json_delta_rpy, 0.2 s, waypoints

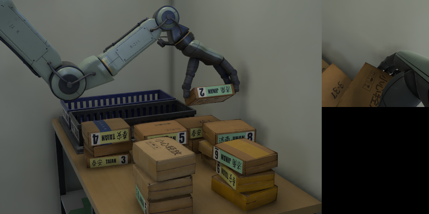R 738 -148 196, -3 -27 -96, 98 -17 2, 115, tips 20 -19 144, 27 132 145, 5 130 147, -16 130 143. Base. Camera -23 -1221 521, 46 84 -27, 88 -48 -1

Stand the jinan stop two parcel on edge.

{"arm": {"position": {"x": -0.8, "y": -22.9, "z": -0.8}, "rotation": {"roll": -15.5, "pitch": 3.5, "yaw": 0.3}, "thumb": {"thumb_x": -3.0, "thumb_y": 7.8, "thumb_z": 1.8}, "index": {"index_x": 0.1, "index_y": -7.7, "index_z": 2.7}, "middle": {"middle_x": 0.3, "middle_y": -6.5, "middle_z": 0.9}, "ring": {"ring_x": 0.3, "ring_y": -3.7, "ring_z": 1.3}}, "base": {"forward": -0.1, "left": 0.0, "turn_left": 0.0}}
